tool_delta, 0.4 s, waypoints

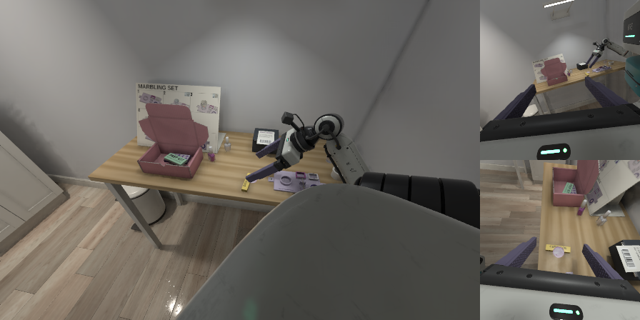R 55 389 434, -66 72 22, 32 0 95, 120. L -403 230 -121, 28 7 96, 95 10 -29, 128. Base. Head -51 40. Camera 492, 0 64 77, 100 0 0

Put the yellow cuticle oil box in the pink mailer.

R464499579503500497500 L500500500 B500500500
